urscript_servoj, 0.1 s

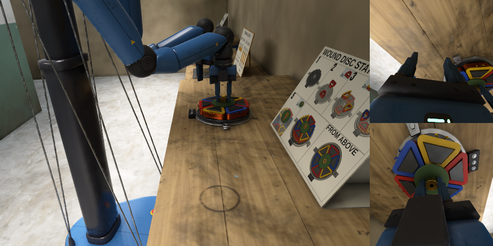R joints -45 22 80 0 -102 134, 428 132 70, 0 0 -100, -100 -2 0, 31. L joints 24 -10 123 0 -113 -150, 335 330 88, 0 0 -100, 81 -59 0, 66. Torso joints 740. Base. Camera 506 -865 420, -21 89 -41, 98 20 -6
servoj([-0.7865, 0.3919, 1.3935, -0.0030, -1.7835, 2.3404]) # right
rq_move(171) # right
servoj([0.4217, -0.1754, 2.1524, 0.0008, -1.9771, -2.6207]) # left
rq_move(76) # left
set_torso([0.740])
set_base([0.000, 0.000, 0.0000])

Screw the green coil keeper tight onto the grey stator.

servoj([-0.7864, 0.3936, 1.3898, -0.0033, -1.7832, 2.8027]) # right
rq_move(130) # right
set_base([0.000, 0.000, 0.0002])
